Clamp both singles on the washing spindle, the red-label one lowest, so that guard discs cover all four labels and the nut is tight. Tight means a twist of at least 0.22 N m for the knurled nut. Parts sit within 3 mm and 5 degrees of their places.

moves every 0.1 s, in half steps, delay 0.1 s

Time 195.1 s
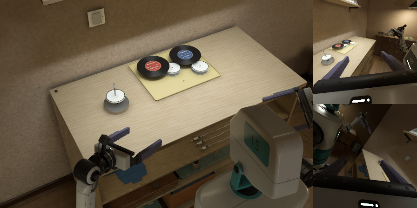C545 R606758487404524488478458588128e685807461 L489744453559530575580482443128e445793373

hold
R500496500 L500496500
R500488500e500488500 L500488500e500488500
R500476500e498476499 L500478500e501476498
R500466500e499466497 L500466500e501466498
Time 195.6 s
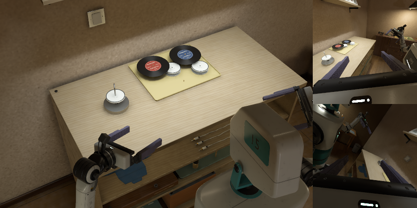C545 R606755487404524488478458588128e685804461 L489742453559530575580482443128e445790373

R500458500e500458500 L500458500e499458502
R500450500e503452504 L500448500e498450504
R500448500e503450506 L500446500e496448503
R500456500e501458503 L500456500e499458502
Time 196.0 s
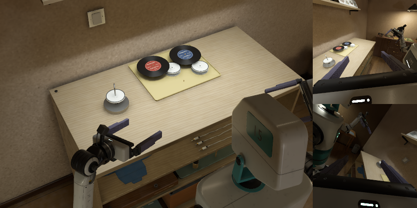C545 R606746487404524488478458588128e686797462 L489732453559530575580482443128e445782373

R500462500e498462499 L500464500e500464500
R500462500e499462497 L500462500e501462498
R500460500e501460498 L500458500e501458498
R500458500e500460500 L500458500e500458500
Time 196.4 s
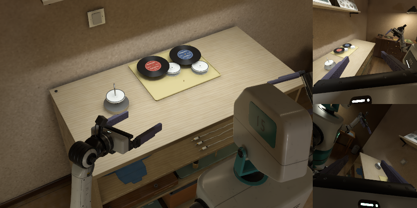C545 R606737487404524488478458588128e686787462 L489723453559530575580482443128e445773373

R500458500e500460500 L500460500e500460500
R500460500e500460500 L500460500e500460500
R500462500e500462500 L500460500e500460500
R500462500e500462500 L500462500e500462500
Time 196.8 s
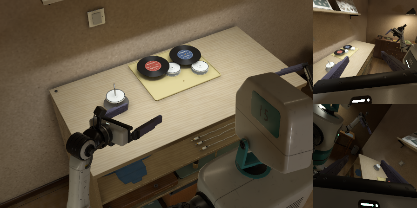C545 R606727487404524488478458588128e686778462 L489714453559530575580482443128e445763373

R500462500e500462500 L500462500e500462500
R500462500e500462500 L500462500e500462500
R500464500e498464499 L500464500e500464500
R500464500e499464497 L500464500e501464498
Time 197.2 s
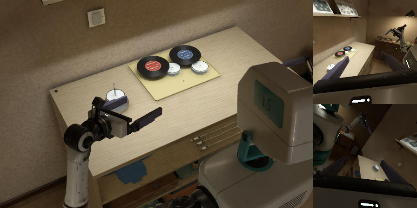C545 R606719487404524488478458588128e686769462 L489705453559530575580482443128e445755373

R500468500e498466495 L500468500e502468496
R500478500e497476494 L500478500e503476495
L500490500
R500498500
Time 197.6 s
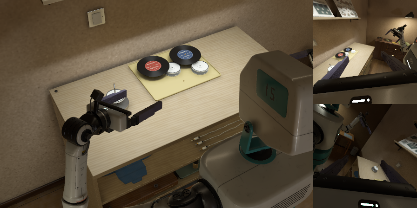C545 R606713487404524488478458588128e685762461 L489699453559530575580482443128e445748373

hold
hold
hold
hold
B505500504
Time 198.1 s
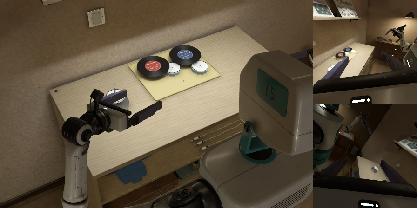C545 R606713487404524488478458588128e685762461 L489699453559530575580482443128e445748373

B515500512
B527501522
B539501532
L496502503 B548501539
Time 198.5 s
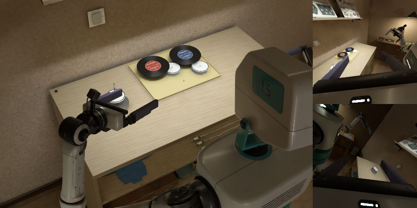C545 R600713493404524484475458587128e680762470 L484699455556530577583482446128e443748373

R496500503 B555502545
B560503549
B562503551
B562503551
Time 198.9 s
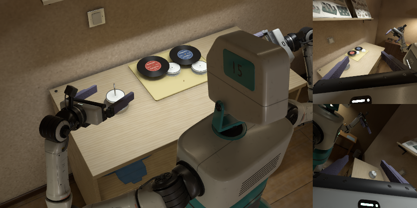C545 R573713515407524471463458583128e655762503 L463699462546530584589482458128e433748375

B559503548
B553502544
B545502538
B536501530
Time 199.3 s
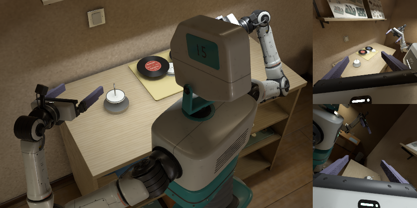C545 R539713535413524457451459577128e622762536 L438699466533530590594482472128e422748375

B525501521
B513500511
B503500508
B499500518
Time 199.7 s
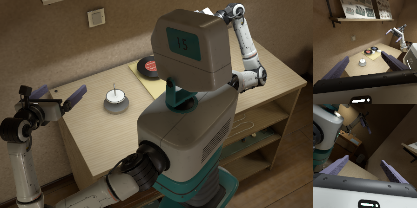C545 R522713542416524451446459573128e606762549 L426700466526530592596481478128e417748375

B499500535
B500500549
B501500554
B501500548
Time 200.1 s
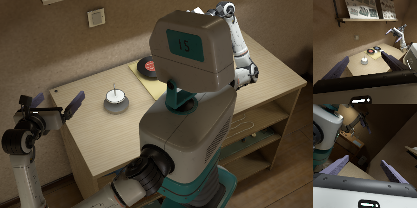C545 R513713540421524444439458568128e595762555 L425699455517530594598482488128e425748364

L500500500 B501500534
B500500515
R502500501 L501500503
hold
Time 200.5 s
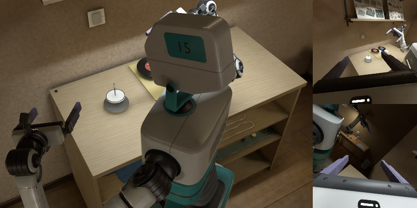C545 R502713538428524435432458561128e583762561 L424699443507530595598482499128e434748352

hold
hold
R500500500
hold
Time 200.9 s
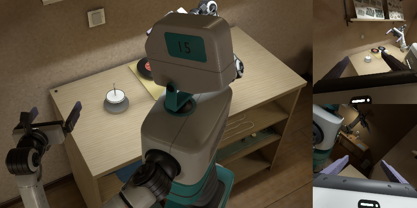C545 R503713538427524436433458561128e583762561 L425699444507530595598482498128e433748353

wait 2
R498500508493504501460
R495502518482510499460
R489504533469520499460
R487504545459526500500
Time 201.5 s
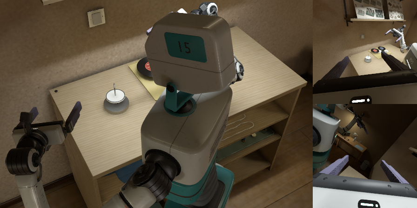C545 R502713541424518438436465568128e583764559 L425699444507530595598482498128e433748353

R486506551452530501500
R485508558448532499464
R484508559448532499500
R486508560448532499500
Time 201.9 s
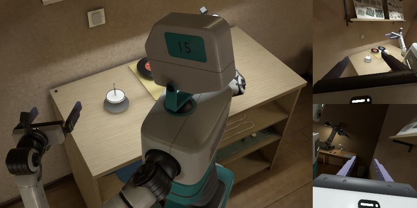C545 R499715553411498454455495589071e585775548 L425699444507530595598482498128e433748353

R486510560448534499500e523524444
R488512560450534500500e527518446
R490516561450532500500e526514448
R493524562450532500500
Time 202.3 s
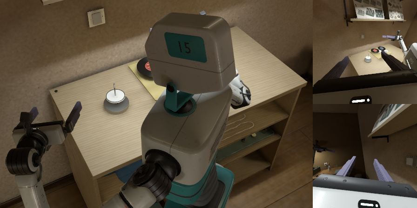C545 R496717566403485482478532592071e590781536 L425699444507530595598482498128e433748353

R504548559450530500500
R515572556453530499500
R524592556454530500500
R530608557457528500500
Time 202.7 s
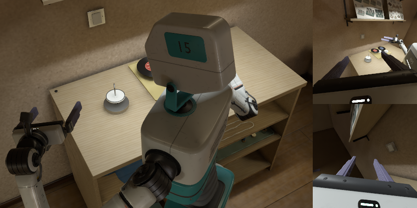C545 R498730579402484511498565576071e595784522 L425699444507530595598482498128e433748353

R533614557455528499500
R534614555455528499500
R535616553455528499500
R535616553455526499500
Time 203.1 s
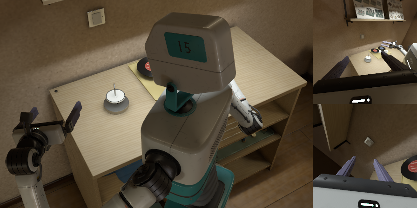C545 R505755592407492536512587548071e597786504 L425699444507530595598482498128e433748353

R537618554455526499500
R535618553455528499500
R534616550457528500500
R529610547460526499500
